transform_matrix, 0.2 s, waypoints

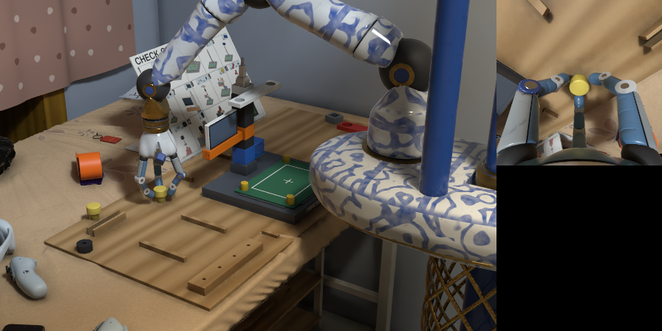R 584 136 42, 0 0 -100, 97 23 0, 36, tips 0 -26 147, 22 13 147, -22 13 147. Base. Camera -429 1369 829, 48 -77 -42, -85 -53 -1
matrix: -0.225 0.974 -0.001 0.584 0.974 0.225 -0.003 0.136 -0.003 -0.002 -1.000 0.042; gripper: 0.036; thumb: 0.000 -0.026 0.147; index: 0.022 0.013 0.147; middle: -0.022 0.013 0.147
base: 0.000 0.000 0.000

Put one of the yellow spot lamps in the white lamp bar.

matrix: -0.225 0.974 0.001 0.584 0.974 0.225 -0.002 0.136 -0.002 0.001 -1.000 0.040; gripper: 0.014; thumb: 0.000 -0.021 0.146; index: 0.016 0.009 0.145; middle: -0.016 0.009 0.145
